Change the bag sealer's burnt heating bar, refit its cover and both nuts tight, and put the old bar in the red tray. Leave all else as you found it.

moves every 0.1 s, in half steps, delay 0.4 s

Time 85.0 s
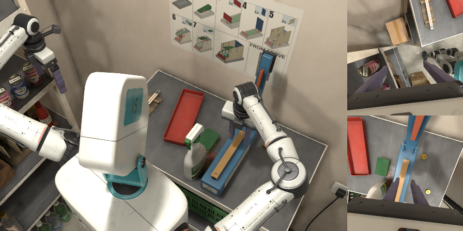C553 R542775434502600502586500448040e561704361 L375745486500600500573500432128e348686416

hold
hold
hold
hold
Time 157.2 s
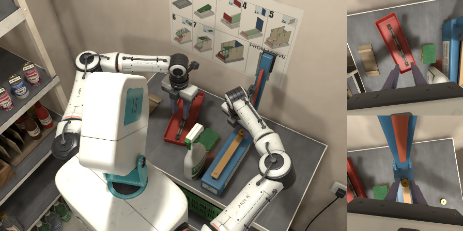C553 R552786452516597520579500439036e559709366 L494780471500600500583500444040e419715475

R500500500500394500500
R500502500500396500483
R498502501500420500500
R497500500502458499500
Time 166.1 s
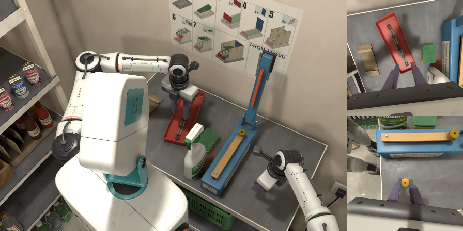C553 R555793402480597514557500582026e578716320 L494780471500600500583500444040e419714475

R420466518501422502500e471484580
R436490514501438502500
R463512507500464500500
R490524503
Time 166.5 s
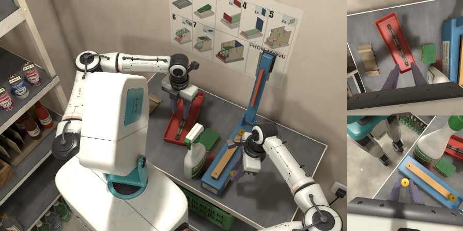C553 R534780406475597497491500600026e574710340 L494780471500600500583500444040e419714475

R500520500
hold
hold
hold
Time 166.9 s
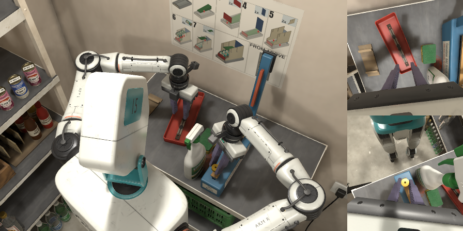C553 R522779409478597488453500589026e570711349 L494780471500600500583500444040e419715475

hold
hold
hold
hold
hold
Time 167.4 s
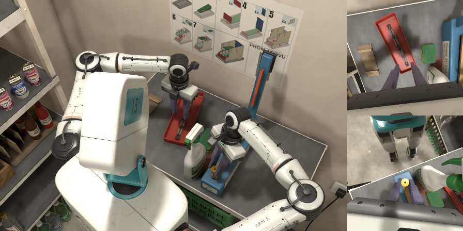C553 R522781409478597489454500589026e570711349 L494780471500600500583500444040e419715475

R504506502
R508514504
R507512503
R504508502
R501508502
R500510500
R500512500
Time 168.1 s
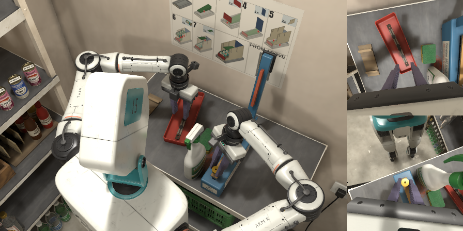C553 R524783409478597488454500589026e571713349 L494780471500600500583500444040e419715475

R500512500500508500500
R500508500500542500500
R501502502501580502500e517490456
R501502502501596502500
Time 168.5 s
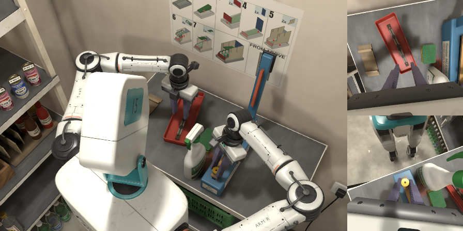C553 R524785409478597488454500589026e571714349 L494780471500600500583500444040e419715475

R501502502500600500500
R501502502500600500500e508476460
R501502502500600500500
R501502502500600500500
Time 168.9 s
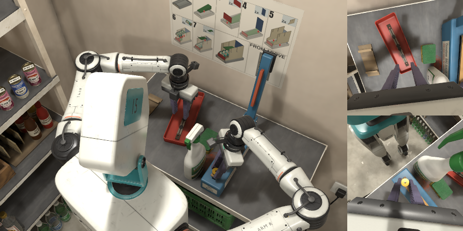C553 R524786409475597501502500600026e574712342 L494780471500600500583500444040e419715475

R501502502498600501500
R501502502498600501500e492468503
R501502502498600501500
R503502500500600503500
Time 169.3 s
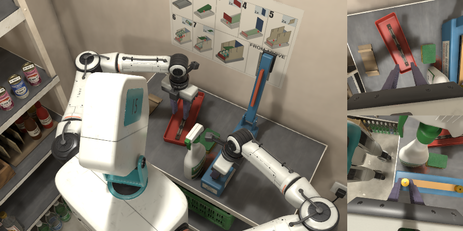C553 R524786410483597518571499571026e575707335 L494780471500600500583500444040e419715475

R503502500501594502500e478472535
R503502500498558501500
R501502502498520501500
hold
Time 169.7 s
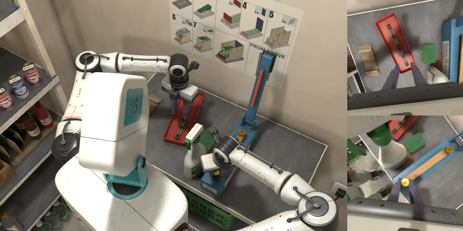C553 R524786410500597526600500503026e572701338 L494780471500600500583500444040e419715475

hold
R501502502501500502510
hold
hold
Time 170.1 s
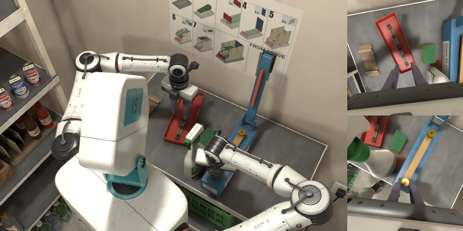C553 R524786410506597525597500477026e570698342 L494780471500600500583500444040e419715475

hold
R500500500500494500500
R499498498500458500500
R499496498500418500500
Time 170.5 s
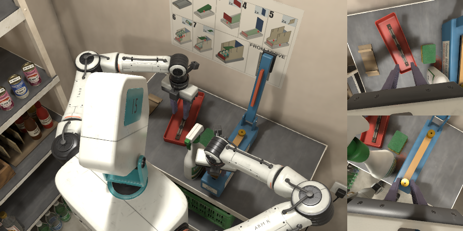C553 R524786410506597525597500477036e570699341 L494780471500600500583500444040e419715475

R500498500500402500500e518526467
R498500501500400500500
R498500501502398499500e513542491
R500500500502392499500e515580504
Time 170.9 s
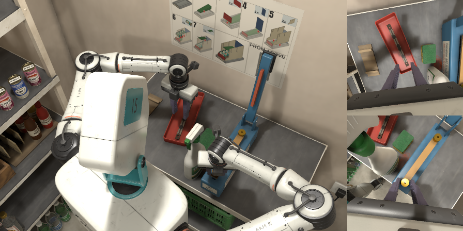C553 R524786410498597525600500508036e573701337 L494780471500600500583500444040e419715475

R500500497500388497500e508584521
R500502497499386498500
R497500500500382500500
R497500500502380499500
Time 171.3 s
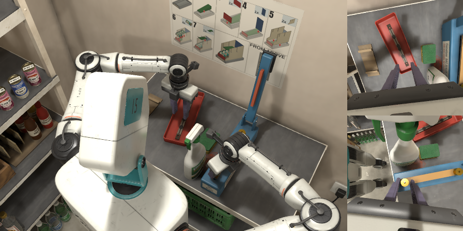C553 R524785410481597517565500576036e576712335 L494780471500600500583500444040e419715475

R500500500502396499483e480504551
R500500500502436499500
R502500499502488499500
R502502499500552500500
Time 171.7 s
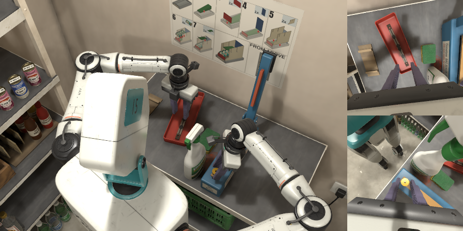C553 R524785409475597495482500598036e573721345 L494780471500600500583500444040e419715475

R501500502500600500500e522492445
R501500502500616500500
R501500502500616500500
R501500502500612500500e511482460
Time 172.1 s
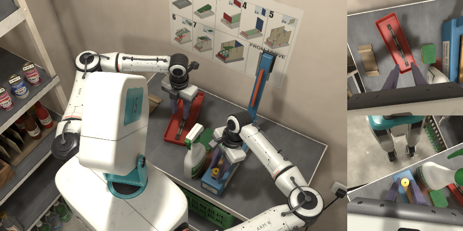C553 R524785409476597493472500596027e573721346 L494780471500600500583500444040e419714475

R501500502500610503490
R501500502500606503500
R501500502498604501500e496476505
R501500502498602501500
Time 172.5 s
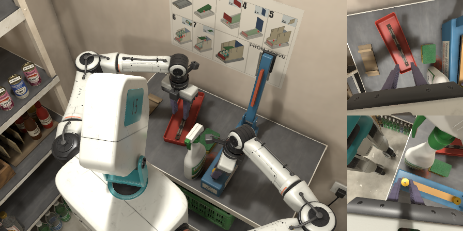C553 R524786410480597514555499583027e576718336 L494780471500600500583500444040e419715475

R501500502498602501500
R501500502500586503510
R501500502501550502500e493486517
R501500502501500502500
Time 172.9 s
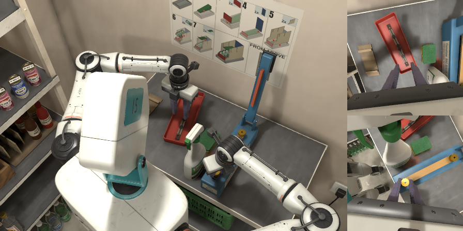C553 R524786410496597525598499519027e576713336 L494780471500600500583500444040e419714475

R500500500498444501500
R499502498498410501500
R497500500500400500500
R499500498500398500500
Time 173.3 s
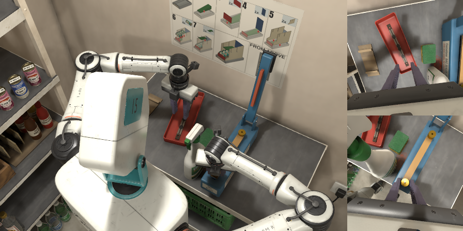C553 R524785410505597526599500483037e574711340 L494780471500600500583500444040e419715475

R500500500500394500500e502514499
R500502500500392500500
R497500500502390499500
R499500498502386499500
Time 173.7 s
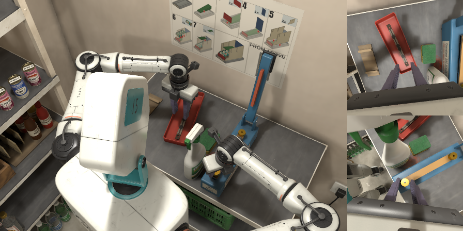C553 R524785410487597521585500552037e576716334 L494780471500600500583500444040e419715475

R499500498502382499500e482510554
R499500498502382499482
R500500500500410500500
R500502500500454500500
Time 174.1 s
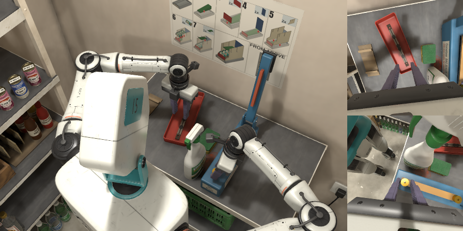C553 R524785410476597507530500596037e576718337 L494780471500600500583500444040e419714475

R502500499502514499500e505496489
R502500499502574499500
R501500502500610500500e521486443
R501500502500618500500
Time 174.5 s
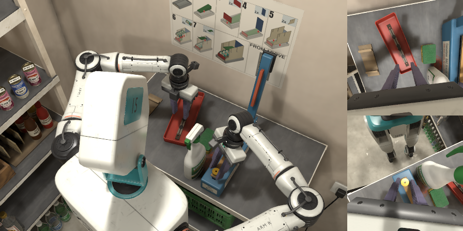C553 R524786410477597489457500590037e572721348 L494780471500600500583500444040e419714475

R501500502500616500500
R501500502500612500500
R501500502500606500500e503476480
R501500502498604501500
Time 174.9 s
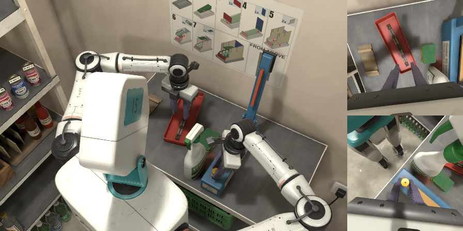C553 R524786410476597506525500597027e575719339 L494780471500600500583500444040e419715475

R501500502500604503500
R501500502500602503500
R501500502498600501510e487478537
R501500502500572503509
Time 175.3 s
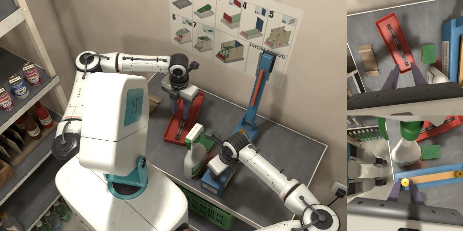C553 R524786410488597522588499548027e576714335 L494780471500600500583500444040e419714475

R501500502501536502500
hold
R499500498498502501500
R499500498
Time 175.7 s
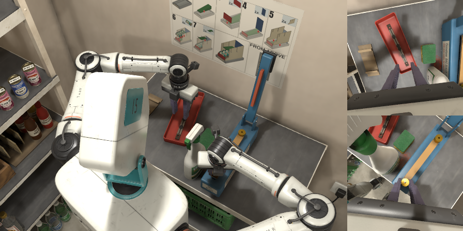C553 R524786410504597525599499486027e574711339 L494780471500600500583500444040e419714475

hold
hold
hold
R500500500500456500500
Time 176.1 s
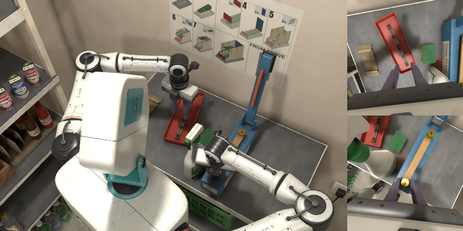C553 R524786410506597525597500477036e574710341 L494780471500600500583500444040e419714475

R500500500500414500500e513514463
R499500498500400500500
R497500500500398500500
R498500501502396499500
R500500500502394499500e501516504
R500502497500390500500
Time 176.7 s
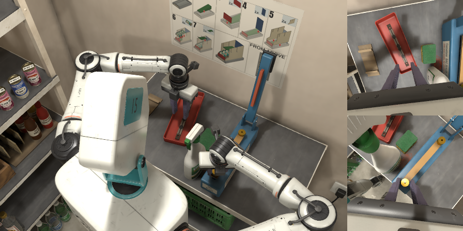C553 R524786410498597525600500508036e575712337 L494780471500600500583500444040e419714475

R499500498500386500500
R498500501502384499500e487510547
R500500500502382499500
R502500499502394499483
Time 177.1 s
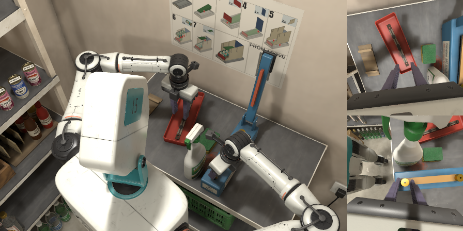C553 R524786410479597514556500583036e576718336 L494780471500600500583500444040e419715475

R500500500502436499500
R500500500502490499500
R500500500500552500500e512490472
R500500500500598500500
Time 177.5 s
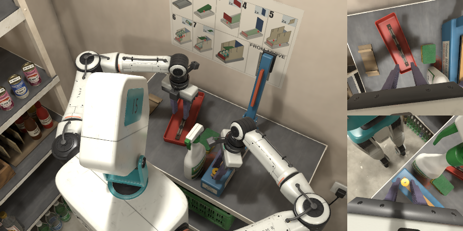C553 R524786410475597493473500596036e572720348 L494780471500600500583500444040e419715475

R501500502500616500500
R501500502500616500500e514482451
R501500502500612500490
R501500502498610501500
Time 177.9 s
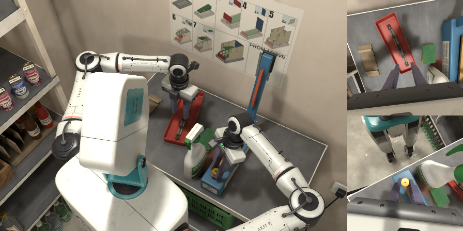C553 R524786409475597496482500598027e574719343 L494780471500600500583500444040e419714475

R501500502498606501500
R501500502498604501500e496476505
R501500502498604501500
R501500502500602503500
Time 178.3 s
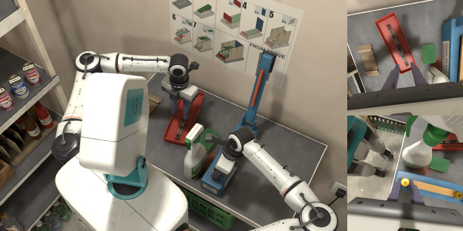C553 R524786410481597517564499577027e576716334 L494780471500600500583500444040e419715475

R500500500500584503510
R500500500501550502509
R500500500501500502500e499496498
R498500501498444501500e510508476
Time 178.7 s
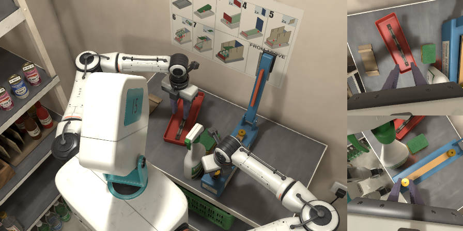C553 R524786410498597525600499509027e575711338 L494780471500600500583500444040e419715475

R500502500498410501500
R500502500501400502500
R500500500500398500500e509516479
R497500500500394500500
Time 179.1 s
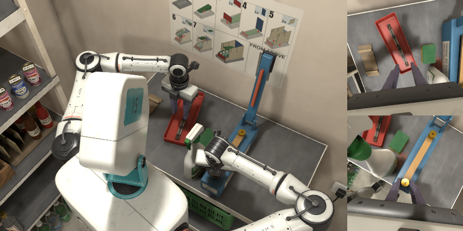C553 R524786410505597525599500483037e574710340 L494780471500600500583500444040e419714475

R497500500500392500500
R499500498502390499500
R500500500502386499500e489510540
R499500498502382499500
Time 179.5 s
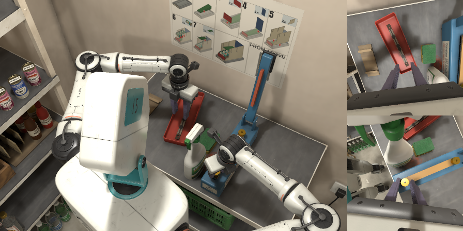C553 R524786410485597520580500560036e576715335 L494780471500600500583500444040e419715475

R499500498502382499483
R500500500502410499500
R500500500500454500500e489496525
R500502500500514500500
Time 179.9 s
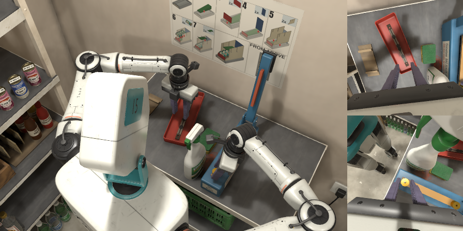C553 R524786410475597505519500598036e575718340 L494780471500600500583500444040e419715475

R501502502502576499500
R501502502502610499500e521488443
R501502502500618500500
R501502502500616500490
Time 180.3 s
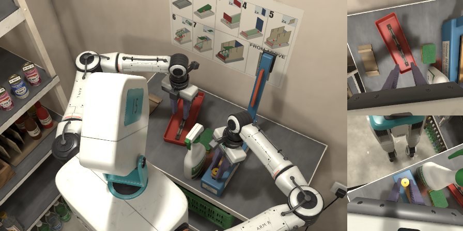C553 R524786409477597489456500590027e572720349 L494780471500600500583500444040e419715475

R501502502498610501500
R501502502498606501500e503476480
R501502502498604501500
R500502500498604501500
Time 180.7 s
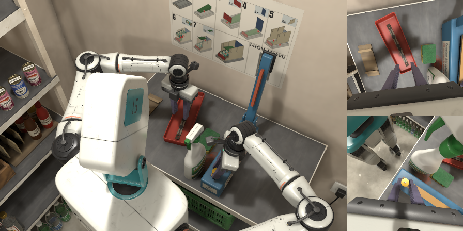C553 R524786410477597509535499594026e576717337 L494780471500600500583500444040e419715475

R500502500500604503500
R500502500500600503510e486478535
R500502500500572503500
R500500500500532503500
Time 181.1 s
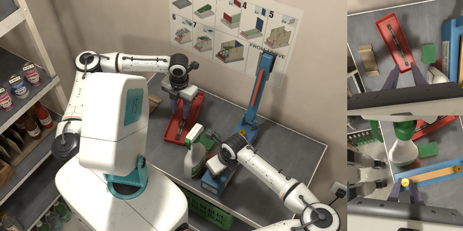C553 R524786410488597522588499548026e576713334 L494780471500600500583500444040e419714475

R498500501498476501500
R498500501498426501500
R500500500501404502500
R499500498501398502500
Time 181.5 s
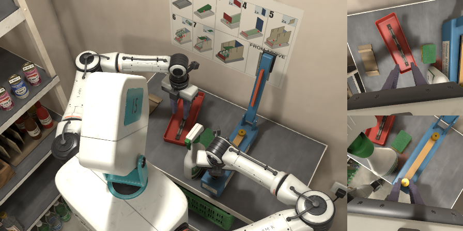C553 R524786410505597525598500482026e573709341 L494780471500600500583500444040e419714475

R499500498500396500500e505516489
R498500501502394499500
R500500500502392499500
R499502498500388500500
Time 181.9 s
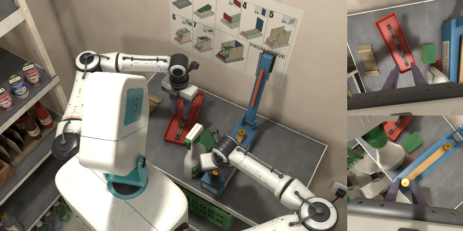C553 R524786410492597524595500533036e576714335 L494780471500600500583500444040e419714475

R499500498502384499500e487512547
R500500500502382499500
R500500500502388499483
R500500500502426499500e484502539
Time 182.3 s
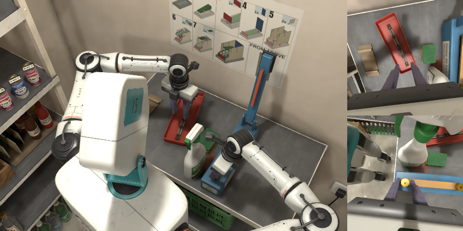C553 R524786410478597513551500586036e576717336 L494780471500600500583500444040e419715475

R502500499502468499500
hold
hold
R500500500500500500500
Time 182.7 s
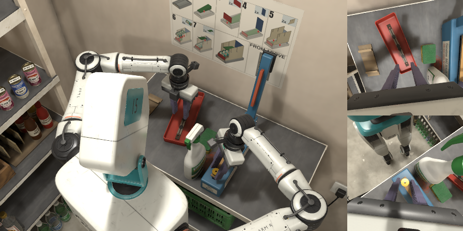C553 R523786410476597490461500592036e572720349 L494780471500600500583500444040e419715475

hold
R500500500500500500490
hold
hold
R500500503500550500500
